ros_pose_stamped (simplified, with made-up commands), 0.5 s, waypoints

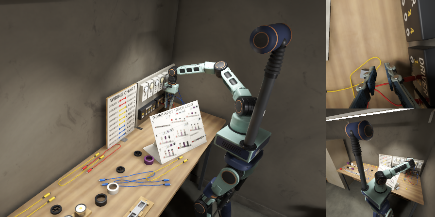R 648 -79 114, -2 6 -100, 96 28 0, 25. Base. Camera -421 1309 1036, 55 -68 -48, -74 -67 10
pose: {position: {x: 0.6483, y: -0.0785, z: 0.1136}, orientation: {x: -0.599, y: -0.800, z: -0.018, w: 0.024}}
gripper: {position: 0.0247}
base: {forward: 0.0000, left: 0.0000, turn_left: 0.000}

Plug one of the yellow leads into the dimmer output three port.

pose: {position: {x: 0.6505, y: -0.0741, z: 0.0242}, orientation: {x: -0.591, y: -0.806, z: -0.021, w: 0.019}}
